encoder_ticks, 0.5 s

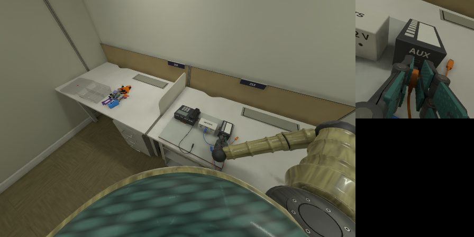R joints 68 64 55 127 -7 93 131, 539 -415 81, 68 -51 -52, -59 -80 1, 15. Torso joints 804. Camera 126 -11 897, 63 -8 -77, -13 -99 0
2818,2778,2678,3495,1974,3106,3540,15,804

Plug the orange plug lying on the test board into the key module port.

2823,2788,2690,3479,1980,3079,3528,0,802
